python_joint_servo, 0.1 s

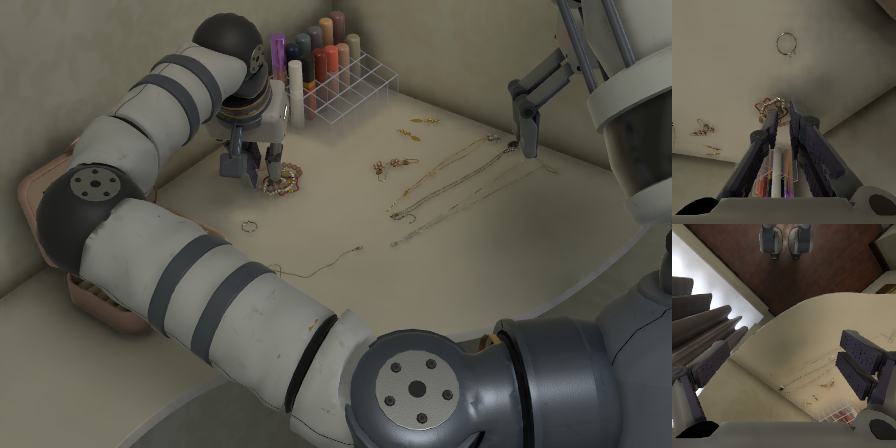R joints 153 14 92 89 128 100 -100, 343 -9 187, 0 0 -100, 0 100 0, 120. L joints 137 55 72 89 95 66 -163, 562 295 38, 41 -12 -90, 29 96 0, 14. Torso joints 366. Camera -478 330 773, 78 -9 -62, -13 -99 -2
right.servo_j([2.664, 0.241, 1.602, 1.558, 2.226, 1.752, -1.753])
right.gripper.move(0.120)
left.servo_j([2.390, 0.957, 1.251, 1.555, 1.666, 1.160, -2.844])
left.gripper.move(0.014)
torso.move(0.366)

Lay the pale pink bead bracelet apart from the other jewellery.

left.servo_j([2.387, 0.969, 1.246, 1.572, 1.659, 1.153, -2.838])
